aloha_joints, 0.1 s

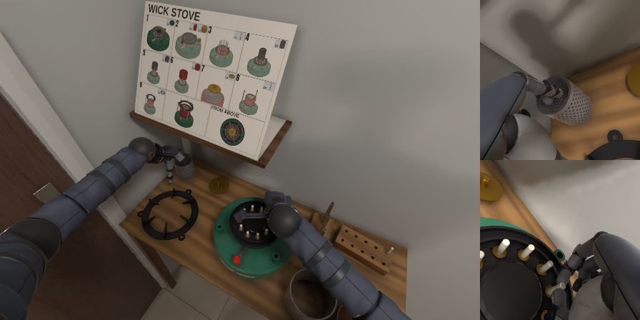R joints 23 12 -51 97 -5 -72 48, 519 -10 125, 10 1 -100, 99 12 10, 0, tips 17 35 106, 19 54 107, 6 44 68, -10 41 61, -22 40 55. L joints 37 40 -39 72 42 -50 16, 644 347 132, 0 0 -100, -100 4 0, 94, tips 15 8 124, 24 -102 126, 6 -102 126, -10 -40 66, -22 -39 60. Torso joints 828. Base. Camera 129 14 771, 68 12 -72, 18 -98 0
[0.637, 0.704, -0.679, 1.252, 0.729, -0.878, 0.279, 0.98, 0.015, 0.008, 0.124, 0.024, -0.102, 0.126, 0.006, -0.102, 0.126, -0.010, -0.040, 0.066, -0.022, -0.039, 0.060, 0.396, 0.211, -0.891, 1.699, -0.095, -1.263, 0.836, 0.00, 0.017, 0.035, 0.106, 0.019, 0.054, 0.107, 0.006, 0.044, 0.068, -0.010, 0.041, 0.061, -0.022, 0.040, 0.055, 0.828, 0.000, 0.000, 0.000]

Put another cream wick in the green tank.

[0.637, 0.704, -0.679, 1.252, 0.729, -0.878, 0.279, 0.98, 0.015, 0.008, 0.125, 0.024, -0.101, 0.126, 0.006, -0.102, 0.125, -0.011, -0.040, 0.066, -0.021, -0.039, 0.060, 0.392, 0.211, -0.892, 1.689, -0.100, -1.249, 0.840, 0.00, 0.018, 0.037, 0.106, 0.019, 0.053, 0.106, 0.006, 0.044, 0.069, -0.010, 0.041, 0.062, -0.021, 0.040, 0.055, 0.828, 0.000, 0.000, 0.000]
